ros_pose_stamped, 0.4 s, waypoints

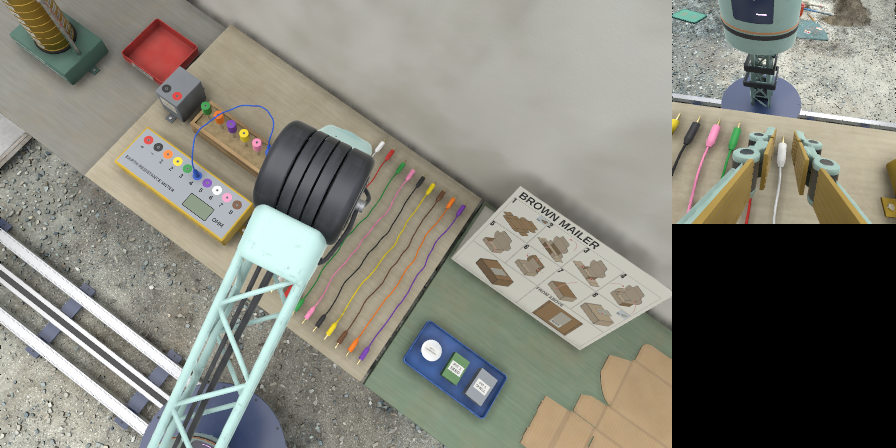R 562 133 64, -71 0 -71, 0 100 0, 24. Camera 419 0 1282, 26 8 -96, 58 -81 9
pose: {position: {x: 0.5624, y: 0.1329, z: 0.0635}, orientation: {x: -0.002, y: -0.924, z: -0.001, w: 0.382}}
gripper: {position: 0.0240}

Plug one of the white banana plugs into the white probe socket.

pose: {position: {x: 0.5640, y: 0.1336, z: 0.0287}, orientation: {x: 0.002, y: -0.924, z: 0.001, w: 0.381}}
